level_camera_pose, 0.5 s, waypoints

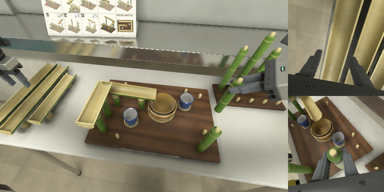R 268 307 280, -62 70 35, 48 -1 88, 25. L -513 421 402, 0 100 0, 99 0 -14, 58. Base. Head 8 52. Camera 512, 0 78 62, 100 0 0
R567577320438570535548499588025 L372605350500600500599500486058 B500500500 E500500

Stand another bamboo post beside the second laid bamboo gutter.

R521577310435569531544500590000 L372605351
